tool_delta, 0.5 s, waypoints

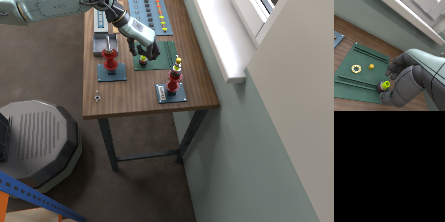R -16 627 649, 3 100 1, 99 -3 -13, 45, tips 19 23 149, 31 87 150, 8 87 150, -13 49 79. Base. Camera 1467, 11 85 52, 99 -13 0

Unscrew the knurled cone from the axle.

R472460404501499521498t500502499i500500500m500500500r500500500 B500500500
